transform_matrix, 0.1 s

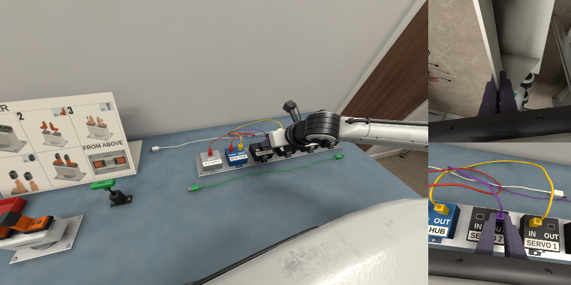R 451 -369 910, 59 -7 -81, -12 -99 0, 15. L 17 617 808, -21 -49 -85, 96 5 -27, 3. Base. Head -20 46. Camera 144 -26 1333, 66 -24 -72, -34 -94 0
right matrix: 0.802 -0.117 0.586 0.451 -0.092 -0.993 -0.072 -0.369 0.590 0.004 -0.807 0.910; gripper: 0.015
left matrix: -0.170 0.962 -0.213 0.017 0.871 0.045 -0.489 0.617 -0.461 -0.268 -0.846 0.808; gripper: 0.003
base: 0.000 0.000 0.000
head: -0.351 0.800

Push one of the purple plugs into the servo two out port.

right matrix: 0.807 -0.117 0.579 0.451 -0.093 -0.993 -0.070 -0.369 0.583 0.002 -0.812 0.909; gripper: 0.028
left matrix: -0.171 0.962 -0.215 0.018 0.871 0.046 -0.488 0.616 -0.460 -0.271 -0.846 0.810; gripper: 0.000
head: -0.349 0.799
